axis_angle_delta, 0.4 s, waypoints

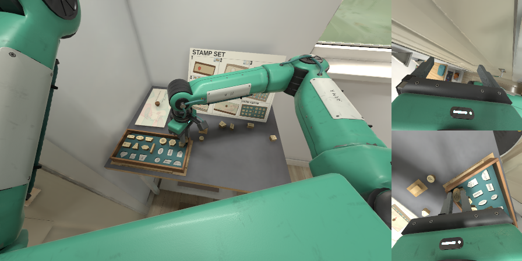R 456 -43 74, -2 0 -100, -71 70 1, 20. L 238 295 767, -38 76 -52, 68 -15 -72, 110. Base. Head -12 52. Camera 128 -17 540, 60 -13 -79, -21 -98 0

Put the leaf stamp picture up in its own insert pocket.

right position: -0.7 6.3 0.0; rotation: -0.01 -0.01 -1.00 36.2; gripper: 1.4
left rotation: -0.59 0.81 -0.01 0.4
base: 0.0 0.0 0.0
